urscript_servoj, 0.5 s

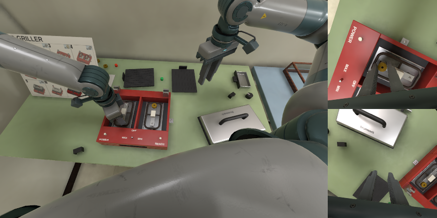R joints 85 64 -73 139 -82 100 64, 407 -300 188, 0 0 -100, -19 98 1, 30. L joints 107 21 -126 133 82 -58 -149, 408 89 54, 0 0 -100, 98 19 0, 25. Torso joints 740. Base. Camera 118 -22 587, 46 -15 -87, -32 -95 0
servoj([1.4819, 1.1196, -1.2735, 2.4187, -1.4330, 1.7388, 1.1165]) # right
rq_move(194) # right
servoj([1.8722, 0.3592, -2.1956, 2.3183, 1.4275, -1.0071, -2.6084]) # left
rq_move(205) # left
set_torso([0.740])
set_base([0.000, 0.000, 0.0000])

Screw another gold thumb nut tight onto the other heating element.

servoj([1.8800, 0.3541, -2.2007, 2.3198, 1.4285, -1.0004, -2.6763]) # left
rq_move(176) # left
set_base([0.000, 0.000, 0.0004])
